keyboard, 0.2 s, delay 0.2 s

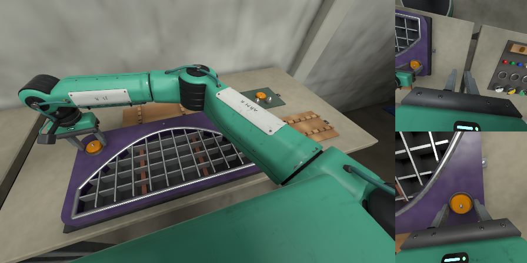R -368 423 294, 0 100 -2, -96 -1 -29, 62. L -564 234 126, 0 100 0, -95 0 -30, 22. Base. Head -17 50. Camera 1341, 0 77 64, 100 0 0

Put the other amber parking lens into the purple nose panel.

R> d16 r11 w8
